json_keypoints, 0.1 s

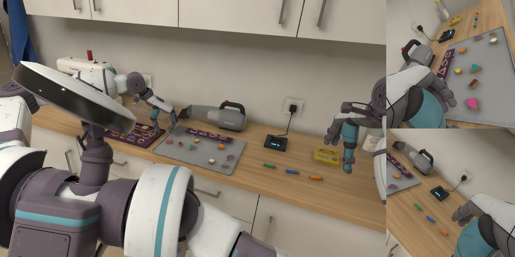R 384 -633 234, 0 0 -100, 100 0 0, 119, tips 21 -14 152, 30 130 154, 6 130 155. L 724 -11 62, 1 1 -100, -32 95 0, 34, tips 22 -31 153, 34 -85 154, 9 -86 154. Base. Camera -274 -297 623, 87 13 -48, 16 -99 3
{"right": {"points": [383.7, -632.8, 353.5, 314.1, -632.9, 233.6, 453.1, -632.9, 233.5], "thumb": [21.3, -13.6, 151.9], "index": [30.0, 129.6, 153.6], "middle": [5.7, 130.2, 154.5]}, "left": {"points": [722.4, -11.7, 182.0, 715.0, 15.1, 62.1, 732.3, -36.5, 61.9], "thumb": [21.6, -30.7, 153.1], "index": [33.9, -85.4, 154.1], "middle": [9.0, -85.5, 154.3]}, "base": [0.0, 0.0, 0.000]}

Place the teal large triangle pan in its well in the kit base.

{"right": {"points": [383.7, -633.2, 353.9, 314.2, -633.3, 233.9, 453.2, -633.3, 233.9]}, "left": {"points": [699.5, -71.6, 182.0, 693.8, -45.2, 61.9, 707.0, -98.0, 62.1], "thumb": [21.5, -30.8, 153.1], "index": [33.9, -85.8, 154.1]}, "base": [0.0, -0.1, 0.000]}
